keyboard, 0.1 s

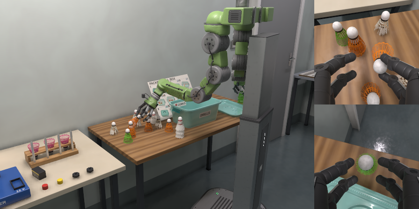R 700 675 2319, 27 88 38, 81 0 -58, 41, tips 18 -29 146, 18 28 147, -18 25 146, -18 -25 146. L -110 678 1747, -58 77 -27, -41 0 91, 42, tips 18 32 146, 18 -27 146, -18 -27 146, -18 31 146. Base. Camera 791, 0 32 95, 100 1 0

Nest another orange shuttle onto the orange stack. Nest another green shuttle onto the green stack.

L> x26 thumb 0 -3 -1 index 0 4 -1 middle 0 4 -1 ring 0 -3 -1
